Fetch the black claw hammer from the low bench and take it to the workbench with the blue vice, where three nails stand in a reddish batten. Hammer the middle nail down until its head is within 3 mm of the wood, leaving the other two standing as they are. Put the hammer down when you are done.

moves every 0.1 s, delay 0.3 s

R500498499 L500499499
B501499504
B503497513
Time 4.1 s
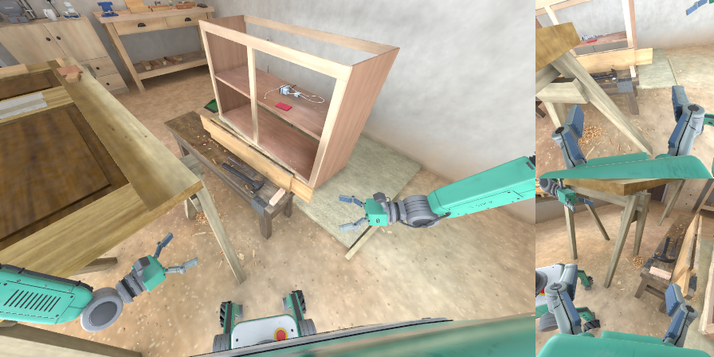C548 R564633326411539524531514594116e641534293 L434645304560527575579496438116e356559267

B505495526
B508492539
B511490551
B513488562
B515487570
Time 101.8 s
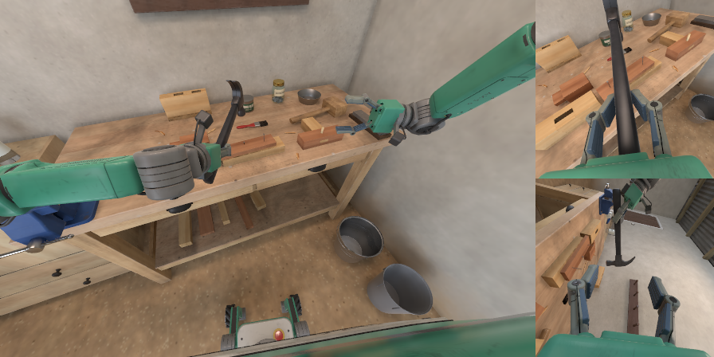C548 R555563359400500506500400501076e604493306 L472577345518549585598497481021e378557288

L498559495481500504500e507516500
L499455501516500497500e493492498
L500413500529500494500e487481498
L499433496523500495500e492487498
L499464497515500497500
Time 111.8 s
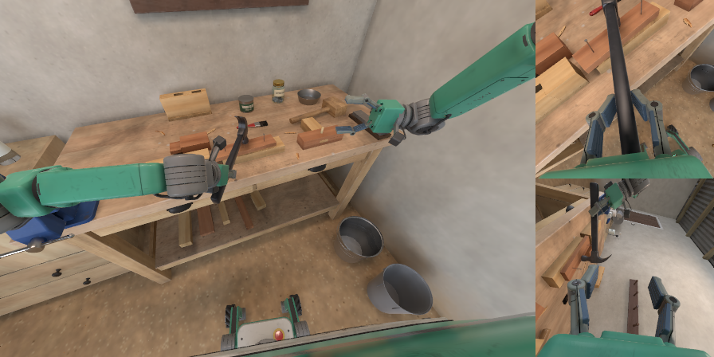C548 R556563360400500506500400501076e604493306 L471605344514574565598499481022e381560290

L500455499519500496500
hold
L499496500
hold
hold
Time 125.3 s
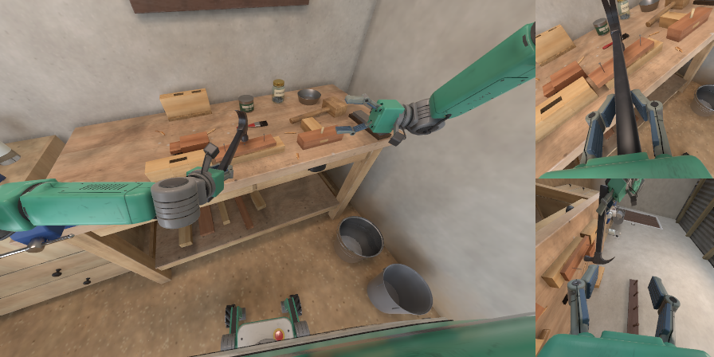C548 R555563359400500506500400501076e604494306 L471591341518546587598502478022e377561287

hold
hold
hold
L500496498
hold
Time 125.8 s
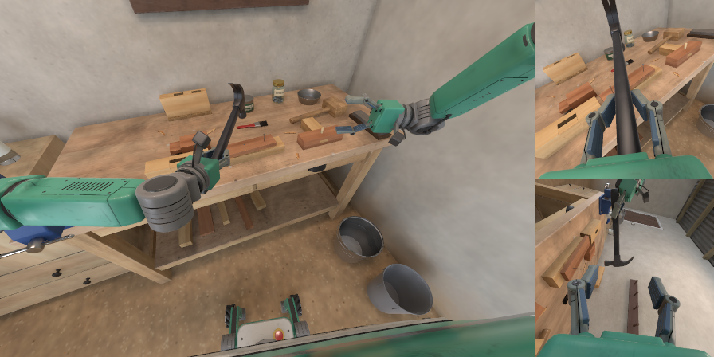C548 R556563359400500506500400501076e604493306 L471579341520533592598502479022e376559286

L501494496502505500500
L502491495501510501500
L502488493500513502500
L502487493499514501500
L503487492499515501500
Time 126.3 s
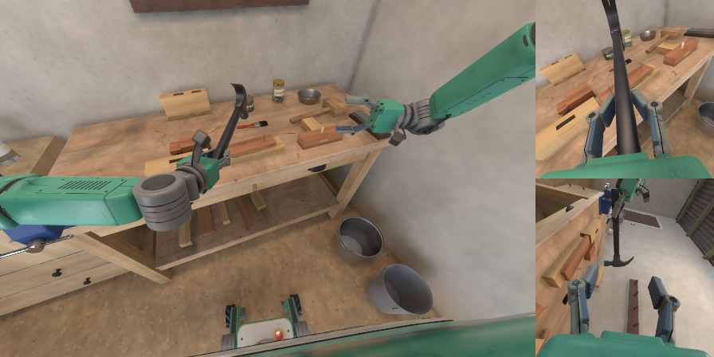C548 R556563359400500506500400501076e604493306 L471579341524535591596503474022e375558286

R497499498500501500495 L504487492499515501500e486484489
R485501497 L504488492499515502500e488485490
R470503496501501500488 L503487492499514501500
R458505496501502500500e480502508 L502487493499513500500
R453506496501503500496e477503509 L501489493500511499500
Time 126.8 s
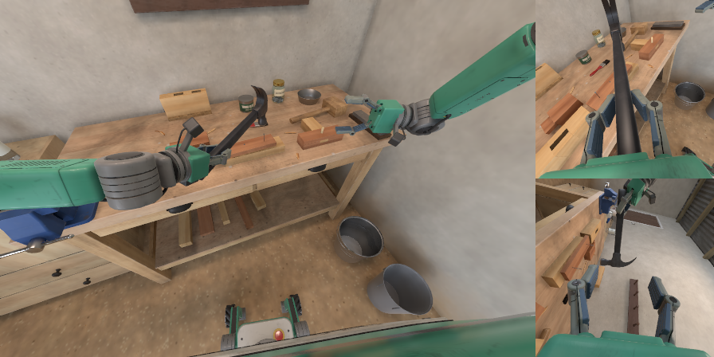C548 R555563359400500507500400501076e604493306 L474574338546545577585504447022e366546281

R450506497500503500500e475504510 L501490494500509499500
R450505499500502500500e474506510 L501491495501507499500
R450503503e473506509
R451501505e472508509
R456498507e474507507
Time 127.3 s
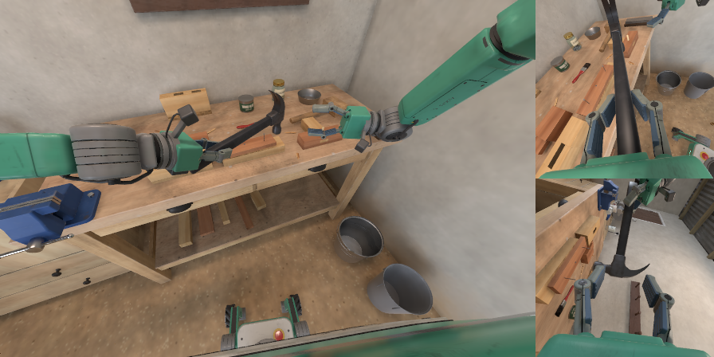C548 R533567359401499510501400500059e595494309 L475570335559552561571503429022e362534278

R463498506e477507506
R471498505e481507505
R479498503
R489498501500501500500
hold
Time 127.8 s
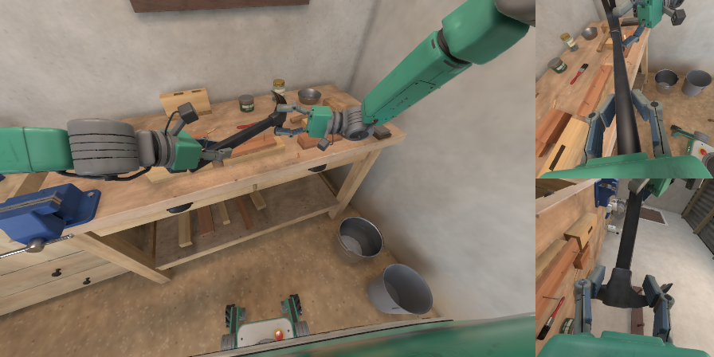C548 R511568363401499510501400500059e583496313 L476570335560553560569504428022e363532278

hold
hold
hold
hold
R502498499
R503498499
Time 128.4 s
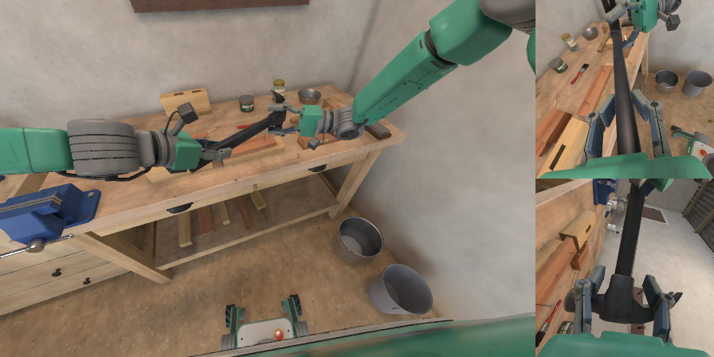C548 R507568364401499511501400500059e579497314 L476570335560552561570504428022e363532278

hold
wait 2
R502500500501499501493
R502502501501499502460
R502502501501499502460
R501500499500499501460
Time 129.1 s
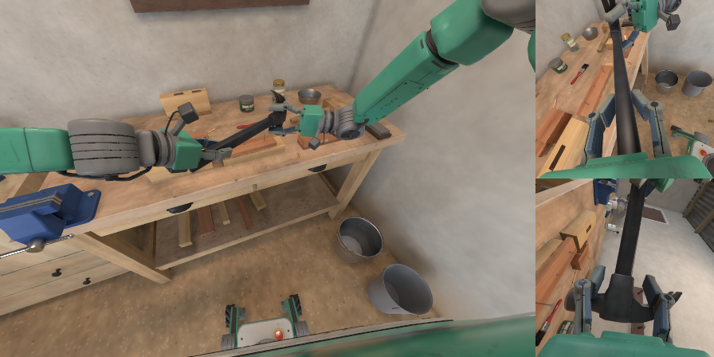C548 R507568364401500511500400500059e580497314 L476570335560552561570504428022e363532278

hold
R501499498500500500460
R502498499500500501463
R502498500
hold
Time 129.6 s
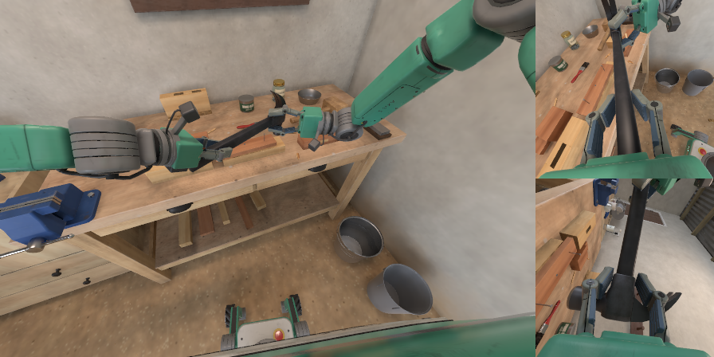C548 R507569364400498509502400498033e580499315 L476569335559553561571504429022e363531278

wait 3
L501498498500500500500
hold
L500499498
hold
hold
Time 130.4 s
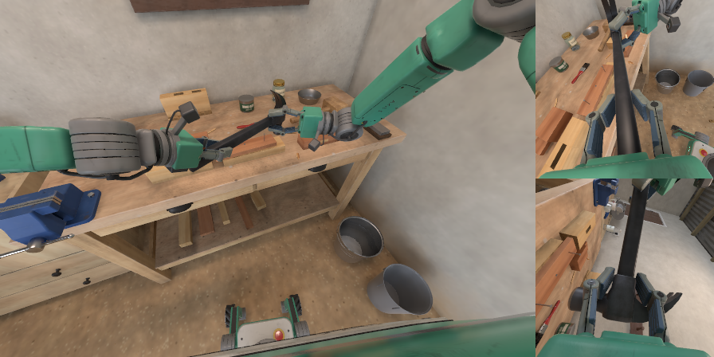C548 R507569365400498509502400498033e580499315 L476569335558553561570504429022e364531279

hold
R501497499 L501498499500500500500
hold
hold
L500499498
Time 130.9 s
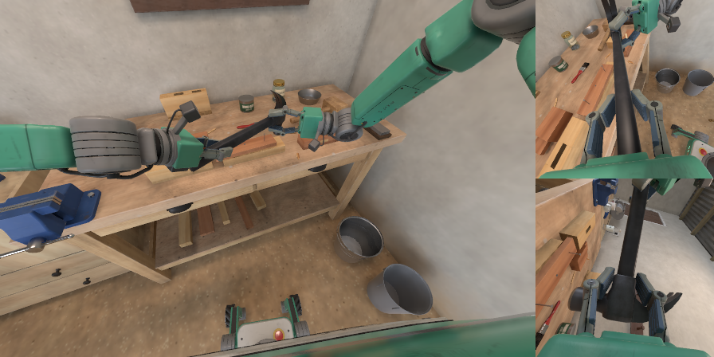C548 R507569365400498509502400499033e580500315 L476570335558554561570504429022e363531279

L500499498500500500540
L500499498500500500540
L500498498500500500540
L500498498500500500540
L501498498500500500540
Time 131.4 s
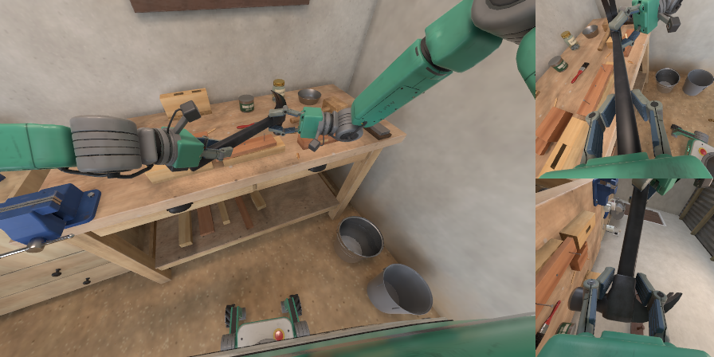C548 R507569365400497509502400499033e580500315 L476570335558554561570504429022e364531279

L501499498500500500532
hold
hold
hold
L500487497503501497500
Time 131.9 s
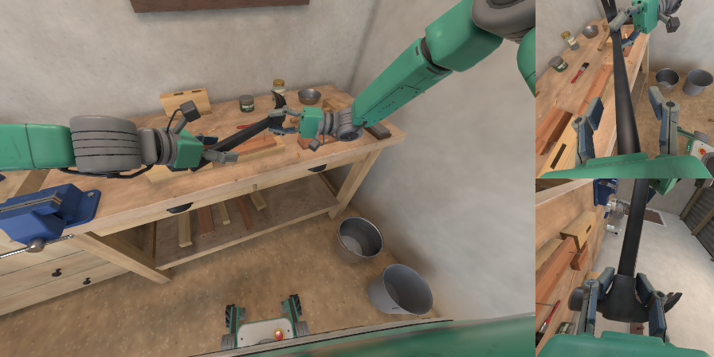C548 R507569365400498509502400498033e580499315 L476570335558554561570504429069e364531279

L499472496504502496500
L495460495502501498500
L490456496500499500500
R501498500497503501500 L478468498498496500500
R502500502492506501500 L463489499497492501500
R502502503489509502500 L452505499496490501500e477506468
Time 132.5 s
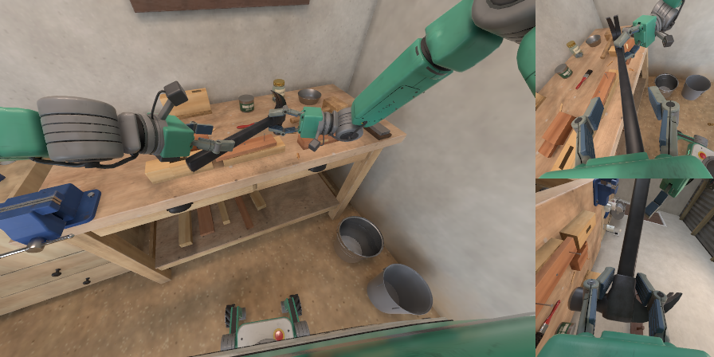C548 R507569365400498509502400498033e580499315 L474558334561550562570504428069e361527276

R502503503487510502500 L450511499496490501500e477512467
R503504503486511502500 L450513500496490501500
R503503504485511502500 L451513500496490501500
R503504504485511502500 L451512499496490502500
R503503504485510503500 L451512499496490502500
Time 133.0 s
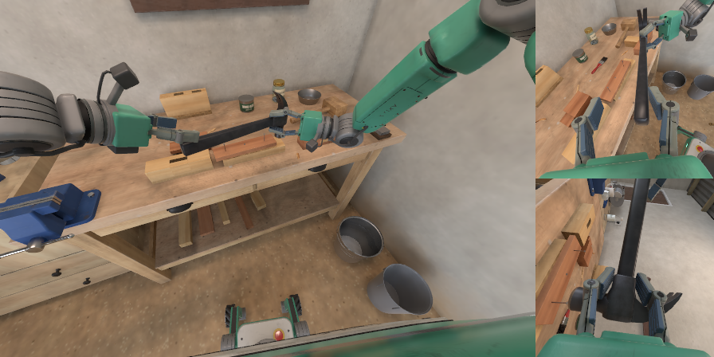C548 R508571367403498523505401514033e582499315 L454556335551554566579500439069e352523262

R504504504486511503500 L452512500496490502500
R504504504486511502500e501498499 L452512500496490501500
R504504503486511502500e498497499 L455511499496491501500
R503503504486511502500 L459510499497492501500
R503504504486511502500 L467508499497493501500
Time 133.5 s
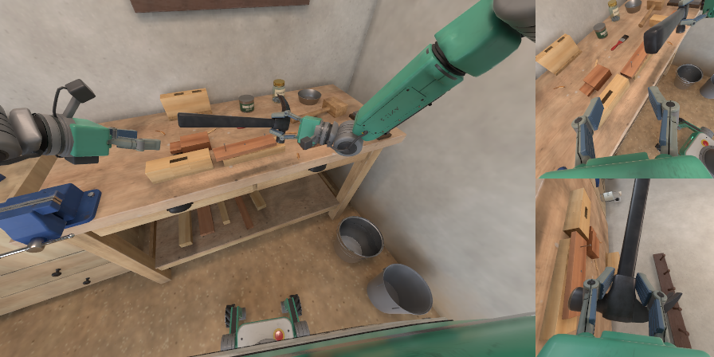C548 R509575370409503542514408537033e585499314 L428564336538560570588498453069e343527245

R504504504485511503500 L474506499498494501500
R505504503485511503500 L485502499499496501500
R505504504486511503500 L495499499
R504504504486510502500 L501498499
R503504504486510502500
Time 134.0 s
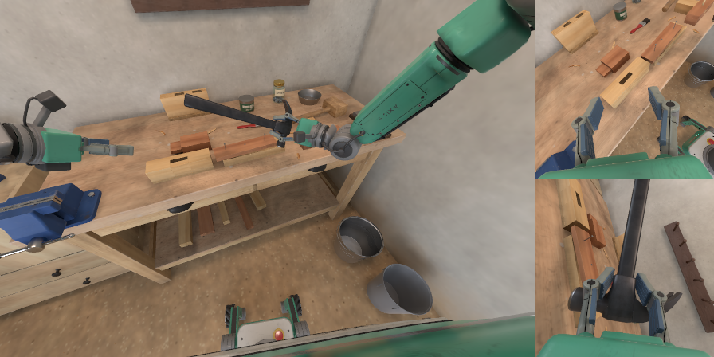C548 R511578372420514558527422556033e585496313 L410569337529564571594497465069e340530233

R503503503486511502500
R504504502486511502500
R504504503486511503500
R504504504487511503500
R503503504487511503500
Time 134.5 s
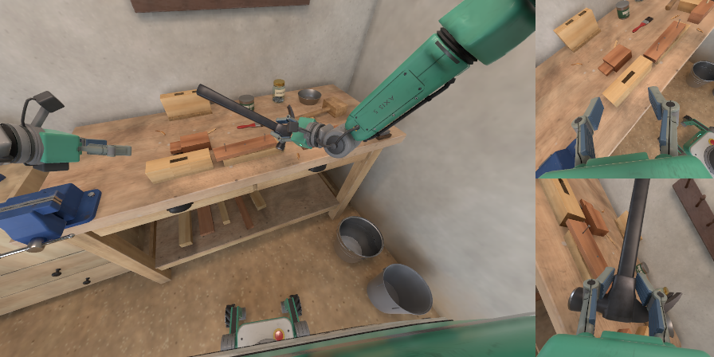C548 R512582375432528567542439568033e583493312 L409569337528564571594498466069e340530233

R503503503486511502500
R504504503486511502500e486493496
R504504502486511502500e480492495
R504504503486511502500e475491494
R504503504486511503500e469490492
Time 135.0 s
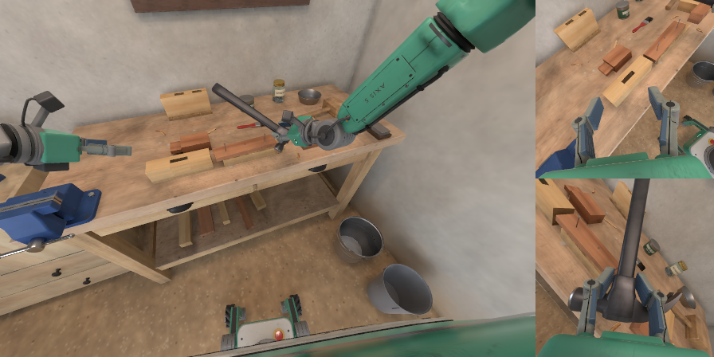C548 R513586378445544571558459571033e579490310 L409569337528564571594498466069e340530233

R504503504487511503500e467492492
R504503503487511502500e471495492
R504503502487511502500e479497494
R505503502486511502500e487500497
R504503502487510502500e493502500
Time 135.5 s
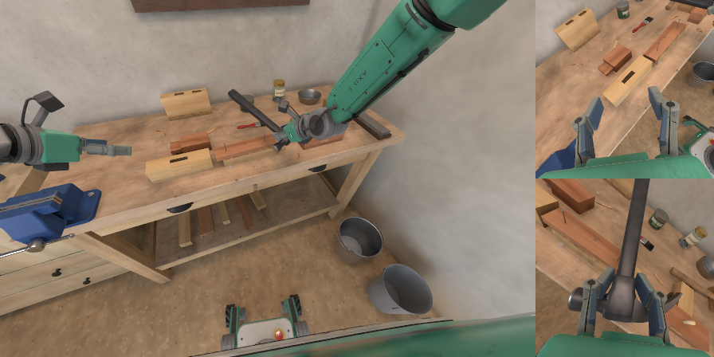C548 R515590380457560567573480565033e565485307 L409569337528564571594498466069e340531233

R504502503489509502500e496504502
R503502501491508502500e498505503
R503501500493506502500
R502499499496504502500
hold
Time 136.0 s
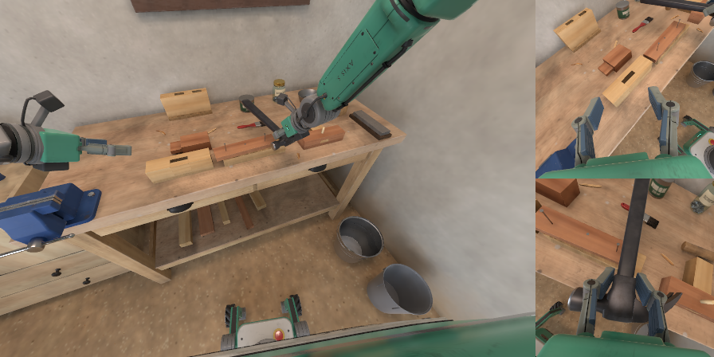C548 R516593382466574558584496553033e558484305 L409569337528564571594498466069e341530233

hold
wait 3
R501495498 L502499499
hold
L502499498
R501497499500500500500 L502498498
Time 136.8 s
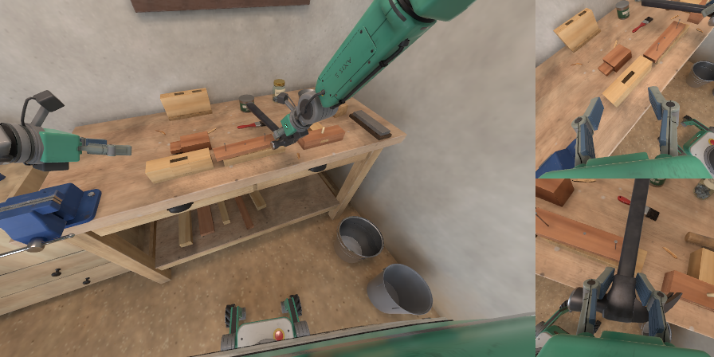C548 R517594383468577555587501549033e559484305 L409569337528564571594498465069e341530233

hold
hold
B501503501
B502509503
B504517505
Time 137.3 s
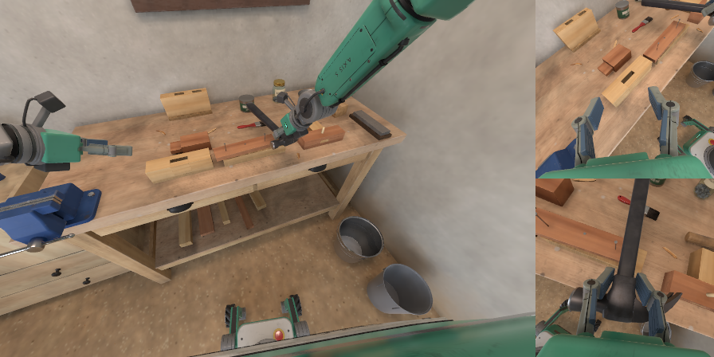C548 R516593383468577555587501549033e558484305 L410569337528564571594498466069e341530233

R498496498 B507526507
B509535510
B511543512
B512550514
B514556516
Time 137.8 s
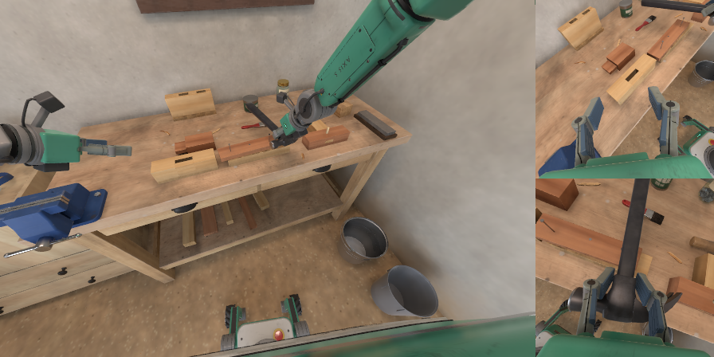C548 R515593383468577555587501549033e555484305 L409568337527564572594498466069e338530233

B515560518
B516564519
B517568520
B517571521
B517572522
